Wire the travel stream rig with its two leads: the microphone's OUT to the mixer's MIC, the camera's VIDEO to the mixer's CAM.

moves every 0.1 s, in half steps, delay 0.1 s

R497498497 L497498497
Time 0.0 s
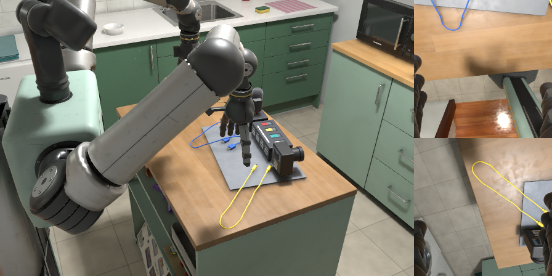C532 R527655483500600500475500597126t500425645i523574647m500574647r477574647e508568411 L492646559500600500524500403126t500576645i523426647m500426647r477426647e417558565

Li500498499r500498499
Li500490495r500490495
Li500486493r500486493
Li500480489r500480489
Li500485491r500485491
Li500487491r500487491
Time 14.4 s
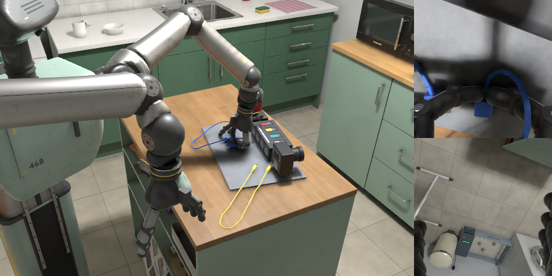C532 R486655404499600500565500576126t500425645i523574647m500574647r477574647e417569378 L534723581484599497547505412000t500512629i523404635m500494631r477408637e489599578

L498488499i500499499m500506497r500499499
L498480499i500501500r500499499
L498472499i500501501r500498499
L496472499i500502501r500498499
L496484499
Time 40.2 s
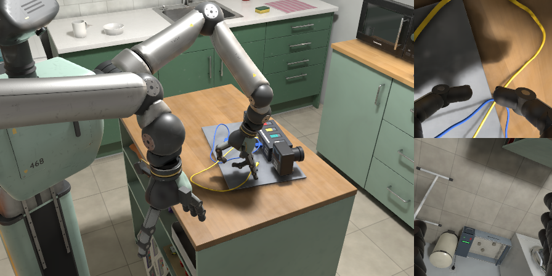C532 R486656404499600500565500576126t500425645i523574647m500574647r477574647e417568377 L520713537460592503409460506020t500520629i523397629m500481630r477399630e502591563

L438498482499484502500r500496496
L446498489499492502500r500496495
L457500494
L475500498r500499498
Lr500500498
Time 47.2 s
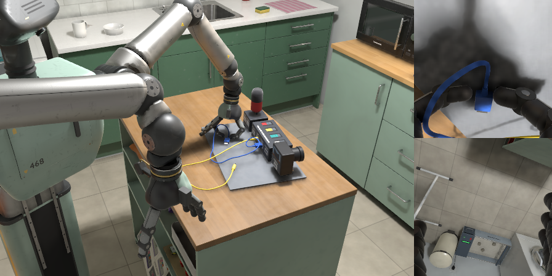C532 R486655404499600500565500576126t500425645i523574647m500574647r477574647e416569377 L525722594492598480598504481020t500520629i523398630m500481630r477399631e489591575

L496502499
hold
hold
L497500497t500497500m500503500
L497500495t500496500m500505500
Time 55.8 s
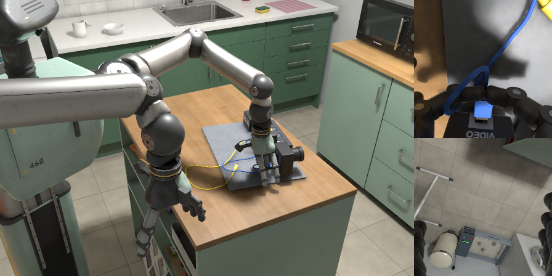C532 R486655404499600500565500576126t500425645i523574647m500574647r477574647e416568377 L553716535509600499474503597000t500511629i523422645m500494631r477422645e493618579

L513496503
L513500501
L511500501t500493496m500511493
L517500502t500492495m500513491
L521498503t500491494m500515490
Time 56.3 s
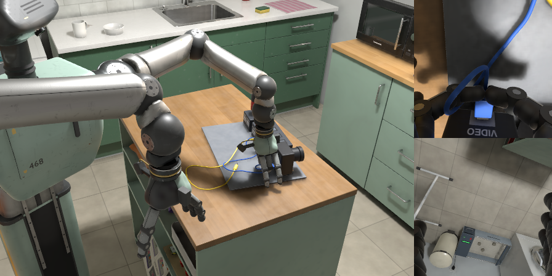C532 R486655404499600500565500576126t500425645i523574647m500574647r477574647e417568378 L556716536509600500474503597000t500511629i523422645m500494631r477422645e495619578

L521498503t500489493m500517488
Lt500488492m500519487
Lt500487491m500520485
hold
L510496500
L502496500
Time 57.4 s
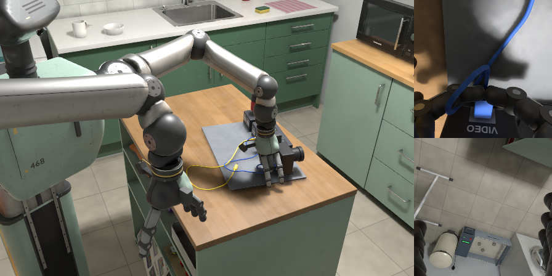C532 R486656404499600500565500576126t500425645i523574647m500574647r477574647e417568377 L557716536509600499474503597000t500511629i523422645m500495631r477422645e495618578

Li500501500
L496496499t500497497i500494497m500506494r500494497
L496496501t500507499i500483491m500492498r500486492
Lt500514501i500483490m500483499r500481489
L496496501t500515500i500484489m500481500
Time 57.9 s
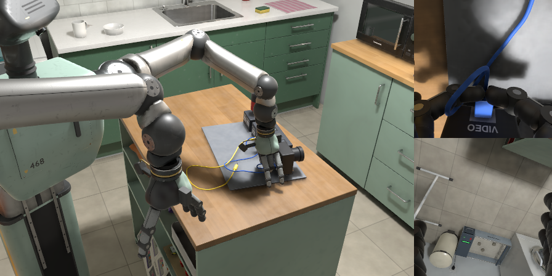C532 R486655404499600500565500576126t500425645i523574647m500574647r477574647e416568377 L557716536509600499474503597001t500512629i523416642m500494630r477417643e495618578

L496490499t500511500i500488491m500487501r500488491
L497482495t500505500r500493494
L498482484
L502488473i500499499
L504486466
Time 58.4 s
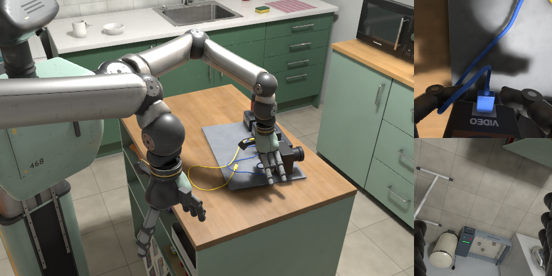C532 R486655404499600500565500576126t500425645i523574647m500574647r477574647e416568378 L556713534509600499474503597032t500526629i523398630m500476630r477398630e496619577

L503480470
L498464482
L494450491
L493464498
hold
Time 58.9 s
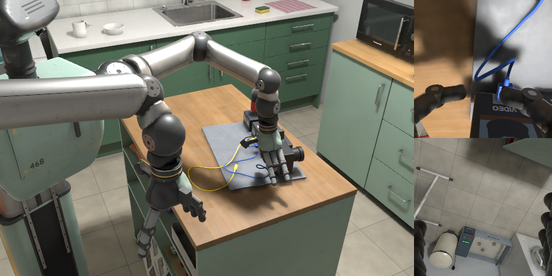C532 R486656404499600500565500576126t500425645i523574647m500574647r477574647e416568378 L557705528510600499474503597032t500526629i523398629m500476630r477398630e497619577

hold
L498498500
L494498501t500498499m500501500
L475496508500492498500t500494499m500505500
L456496515499482496500
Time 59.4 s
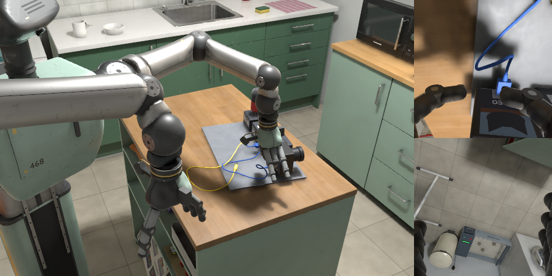C532 R486656404499600500565500576126t500425645i523574647m500574647r477574647e417568378 L557704529509600500474503597032t500526629i523398629m500476630r477398630e497619577

L447496519501468494500t500496500m500505500
L446496522502458493500
L448496521502452493500t500500499i500501501m500504498r500501501e474472513
L453498520502450493500t500501500i500500499m500501500r500499500e479462507
L453502520505450495500t500501500i500500499e488460501
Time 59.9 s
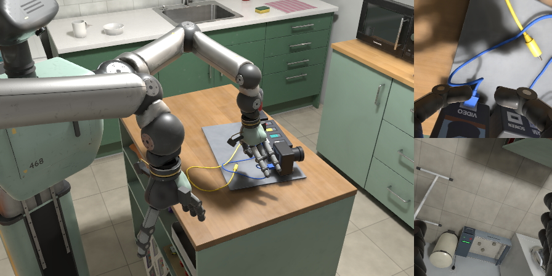C532 R486655404499600500565500576126t500425645i523574647m500574647r477574647e417568378 L543704535514599505442504581020t500521629i523398630m500483629r477398630e486610583

L452504522505450495500t500497499i500502502m500505499r500501501e488464501
L450514525505456495500t500499500i500499499m500499501r500500499e492478500
L451530526505464495500t500499500i500499500r500499499
L465546519501478498500m500497501
L484556510r500497497
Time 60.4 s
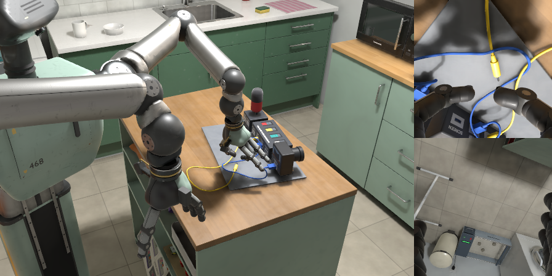C532 R486655404499600500565500576126t500425645i523574647m500574647r477574647e417568378 L531709541515598515415505552020t500520629i523397629m500483630r477400631e484604583

L493548504
L496528499
L496510501r500497497
hold
hold
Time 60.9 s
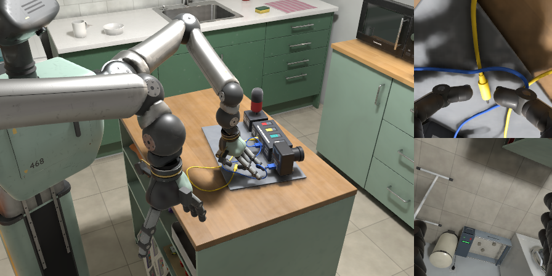C532 R486656404499600500565500576126t500425645i523574647m500574647r477574647e417568377 L530718542514598515414505550020t500520629i523397629m500482631r477399631e486606582

L498498499
hold
L501508498502500500500
L505516497
L503518497
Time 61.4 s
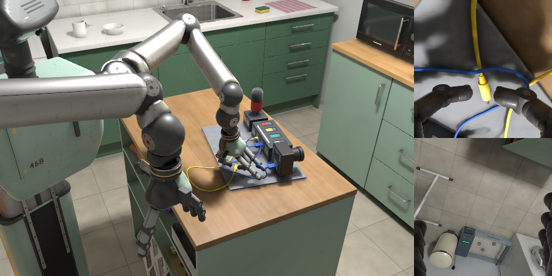C532 R486655404499600500565500576126t500425645i523574647m500574647r477574647e417568378 L530719542514598516414505551020t500520629i523397629m500482631r477399631e487607582

L500514500r500496496
L496510501r500495495
L496506499
Lt500500501r500496495
L498504499
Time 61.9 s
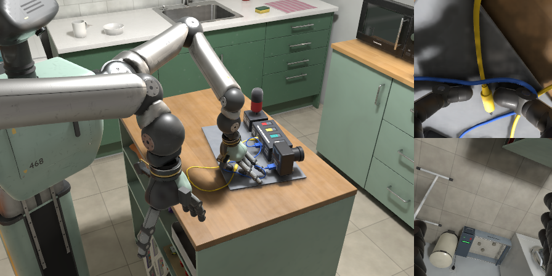C532 R486655404499600500565500576126t500425645i523574647m500574647r477574647e417568378 L531723541515598516414505551020t500520628i523397629m500482630r477398629e489609581

Lr500496495
Lt500500502r500496495
L498502499498498500500m500501501r500499498
L497502495498492500500t500496501m500505500r500500499
L496500491500488500500
Lm500505500r500499499
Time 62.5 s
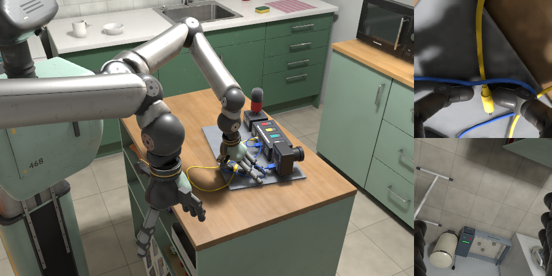C532 R486655404499600500565500576126t500425645i523574647m500574647r477574647e417568378 L531722540514598516412504547014t500517628i523397629m500485630r477399630e490610581

L495500497500496500500t500497501m500505500
Lm500505500
Lt500497501m500505500
Lt500497500m500505500
Lt500496500m500501500
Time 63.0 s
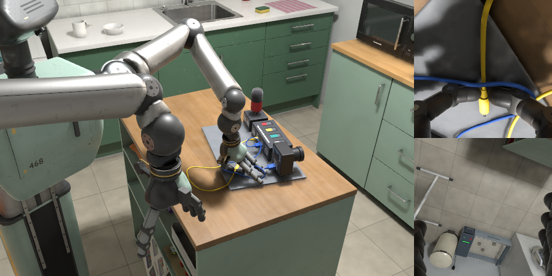C532 R486655404499600500565500576126t500425645i523574647m500574647r477574647e417568378 L530722540513598516411504545004t500513629i523397629m500491631r477399630e490610581

Lt500498499i500501501m500504498r500499499
Lt500495497i500504503m500509494r500502502
Lt500493496i500507506m500513492r500506505
Li500506505r500508506
Li500506505r500508506
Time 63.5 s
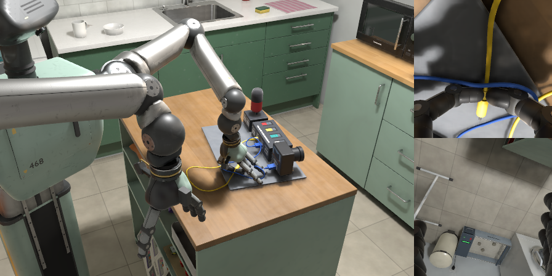C532 R486655404499600500565500576126t500425645i523574647m500574647r477574647e417568378 L531722540514598516411505545001t500512628i523400632m500494629r477402633e490610581

Li500506505m500511494
L494498501t500492495i500506505m500513492r500507505
L492492502t500489493i500507505m500517489
L491484504t500488492i500508506m500518488r500507504
L487474505i500507505r500507504
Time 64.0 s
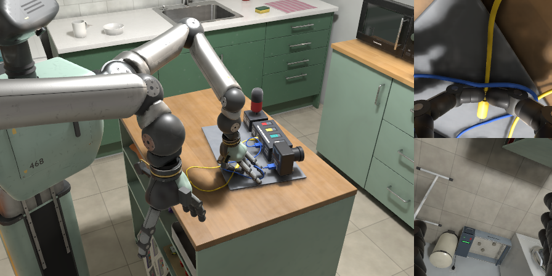C532 R486656404499600500565500576126t500425645i523574647m500574647r477574647e417568378 L530721540514598516411505545000t500512628i523405636m500495629r477407637e490610581

L487470505t500488493i500507504r500507504
L488480503i500505503r500507504
L494490501i500505503m500518487r500507504
Lt500490494i500506503m500516489r500507504
Lt500492496i500503502m500513492r500507503
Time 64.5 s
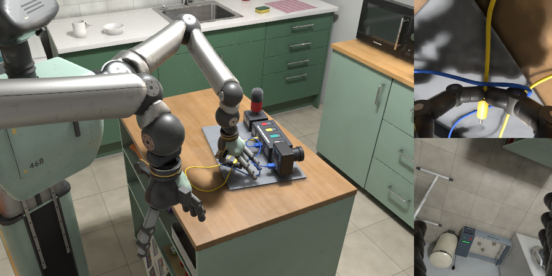C532 R486655404499600500565500576126t500425645i523574647m500574647r477574647e416568377 L529717541513598516411504545000t500511628i523415642m500494630r477414641e487607582

L498498499t500494497i500501500m500510494r500503501
L504494491t500497499i500497498m500507497r500498499
L510488483i500494496m500506497r500494497
L512474481i500492495r500492496
L506460484t500496498r500494496
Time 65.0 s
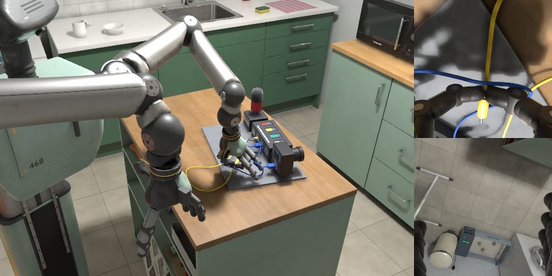C532 R486655404499600500565500576126t500425645i523574647m500574647r477574647e417568378 L531714538513598517411504545000t500511629i523412640m500494631r477411639e489608581

L498448490m500507496r500497498
L490442502t500495497i500501501m500508495r500501501e484462502
L481446525498506499500i500505503m500509495r500505503e458432506
L471458550498512499500t500494497i500507504m500510494r500507504
L467478568493522498500t500493496i500507504r500506504
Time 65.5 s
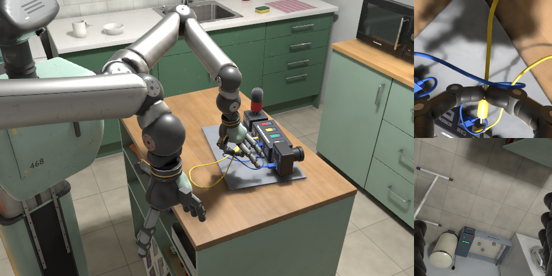C532 R486656404499600500565500576126t500425645i523574647m500574647r477574647e417568378 L529702541514598516412505548000t500511629i523412640m500494631r477412640e483600582

L467492576491532498500i500507504m500511493r500507504
L468500580490534500500i500506503m500512492e399472523
L469504574490530500500t500492495r500503501e410490520
L475504558494522499500t500494496i500500499m500510493
L482500537498514499500t500496498i500495497m500506496r500496498
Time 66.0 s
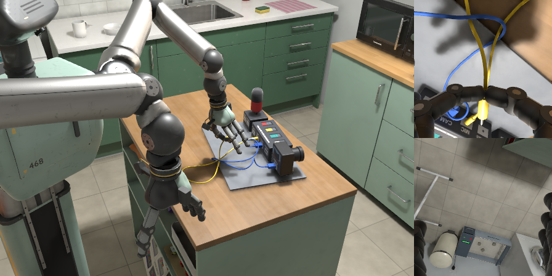C532 R486655404499600500565500576126t500425645i523574647m500574647r477574647e417569378 L521702561517598504428510569000t500511629i523420644m500494631r477419644e457588588

L492498516i500491495r500492496
Li500491496r500491495
hold
Li500499500m500507496r500499499
L495498503t500495497i500502501m500508495r500503501
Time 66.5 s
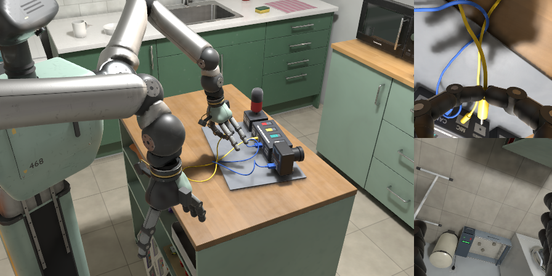C532 R486656404499600500565500576126t500425645i523574647m500574647r477574647e417569378 L520702564518598502431511572000t500511629i523410639m500494631r477411639e452587589

L491500523498502500500m500509495r500505503
L486502545498506500500t500494497i500503502m500510494r500505503
L481504564494512499500i500505503r500505503
L480506577490520500500i500506503r500506503
L479506583487526499500
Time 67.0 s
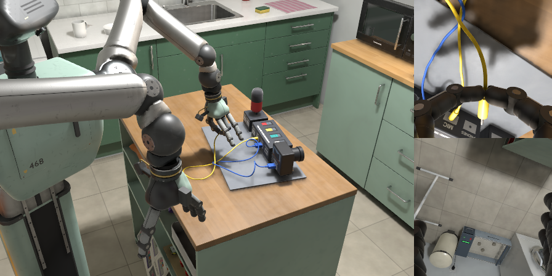C532 R486655404499600500565500576126t500425645i523574647m500574647r477574647e417569378 L517703574518598498436513576000t500511629i523415642m500494631r477417643e447586589

L483508582487530499500t500493495i500503502m500512492r500504502
L489512579486530501500t500492495i500504502m500514491
L494514576486530503500t500491495i500503501r500501500
L501518578486532503500t500493496i500500499m500512493r500498499
L506520577488530503500t500495497i500495497m500508495r500494497
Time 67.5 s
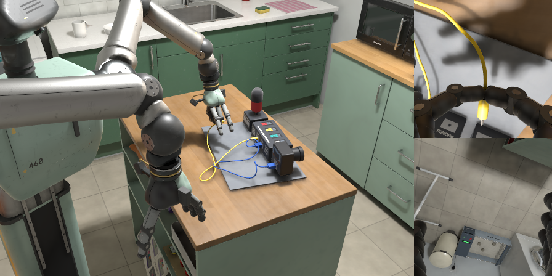C532 R486655404499600500565500576126t500425645i523574647m500574647r477574647e417569378 L515707596513597480459523588000t500511629i523421645m500494631r477422645e446587589

L519522576490526502500t500496498i500491495m500506496r500490495
L531522567493520504500i500490495r500490494
L544524553497514503500i500491495m500507496r500491495
L550520537i500496498m500508495r500496498
L541512523500502500500t500495497i500502501m500509495r500502501
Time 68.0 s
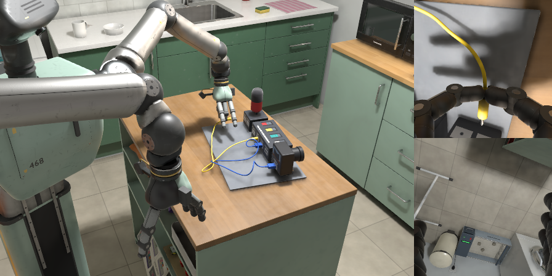C532 R486656404499600500565500576126t500425645i523574647m500574647r477574647e417569377 L525714614505595470476530592000t500511629i523409638m500494631r477408638e469600589

L526506512i500505503m500510494r500505503
L510502506t500494496i500506503r500505503
Li500507504m500511493r500507504
Li500507504
Li500506503r500506503
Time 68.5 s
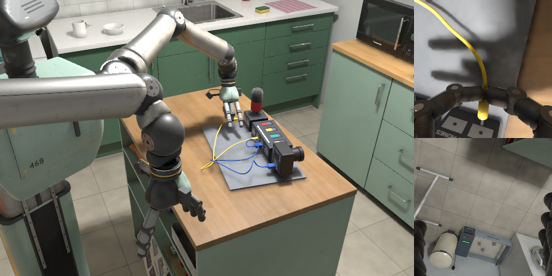C532 R486655404499600500565500576126t500425645i523574647m500574647r477574647e416568377 L529715616505595470476530592000t500511629i523416642m500494631r477416642e474604588

hold
L500500500494500501500i500503501r500504502
L502500501488502501500
L505500503486504501500
L507498502486504503500
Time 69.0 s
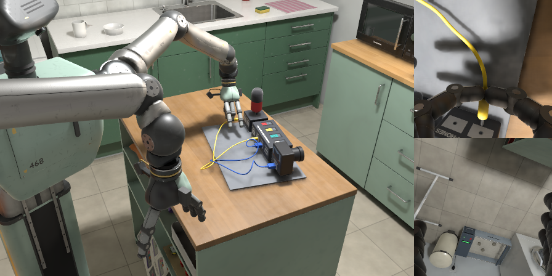C532 R486655404499600500565500576126t500425645i523574647m500574647r477574647e417569377 L529716616504593465477535591000t500511629i523422645m500494631r477422645e476606588

L511498501
L511498501
L504496501
L500496500
hold
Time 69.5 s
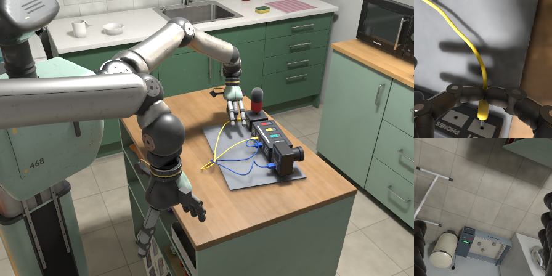C532 R486656404499600500565500576126t500425645i523574647m500574647r477574647e416569377 L532716617502592460477539589000t500511629i523422645m500494631r477422645e481611586

hold
L498500500
L500500500
L504498501
L509498504
L513498503
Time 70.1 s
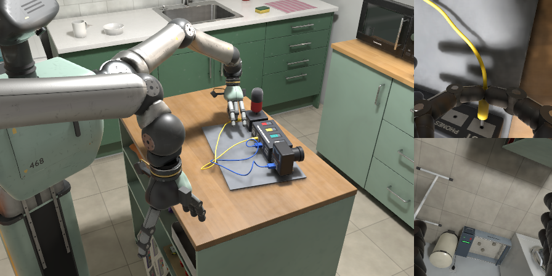C532 R486655404499600500565500576126t500425645i523574647m500574647r477574647e416569377 L533716617502592460477539589000t500511629i523422645m500494631r477422645e482612586

L516498500
L519498502t500493496
L521498501t500492495m500513491
Lt500491494m500515490
L512498499t500489493m500517488
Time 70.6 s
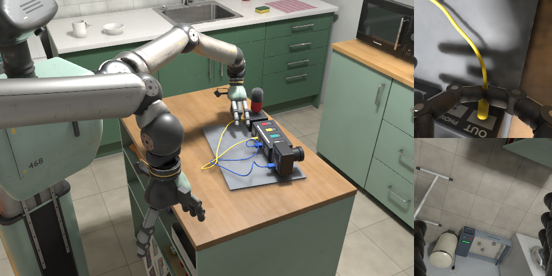C532 R486655404499600500565500576126t500425645i523574647m500574647r477574647e417569378 L537716618502592461477539589000t500511629i523422645m500494631r477422645e486616584

L508498498t500488492m500519486
Lt500487492m500520485
hold
L500496498
L493496498
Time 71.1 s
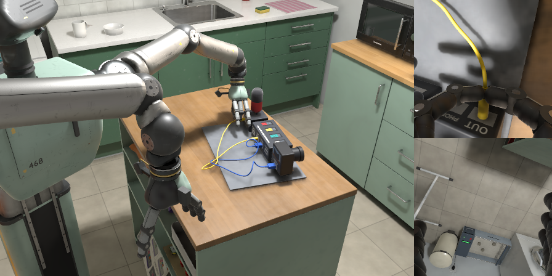C532 R486655404499600500565500576126t500425645i523574647m500574647r477574647e417569378 L537716618502592461477539589000t500511629i523422645m500494631r477422645e485616584

L493496498
hold
hold
L493496498
L491496498
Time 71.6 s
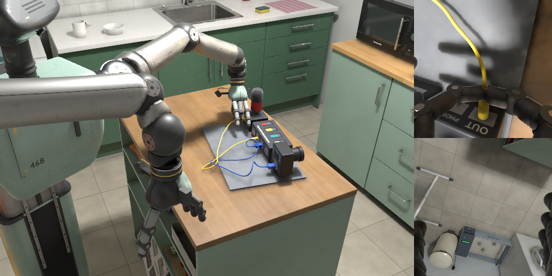C532 R486655404499600500565500576126t500425645i523574647m500574647r477574647e416569377 L537716618502592460477539589000t500511629i523422645m500494631r477422645e485615585

hold
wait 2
L493496498t500489493i500498499m500518487r500498499
L496496499t500497496i500489494m500506493r500488494
Lt500506500i500483490m500493498r500482489
L494494499t500509500i500481488m500488499r500484490
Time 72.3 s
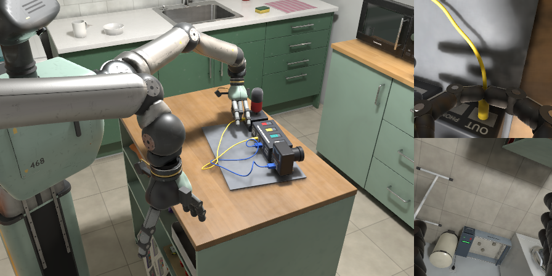C532 R486655404499600500565500576126t500425645i523574647m500574647r477574647e416568377 L537716618502592460477539589000t500511629i523416642m500494631r477415642e485615585

L495488503t500510501i500484489m500487501r500489492
L496480507t500506500m500492501r500491492
L490464511r500495495
L481448513r500496496
L462438505
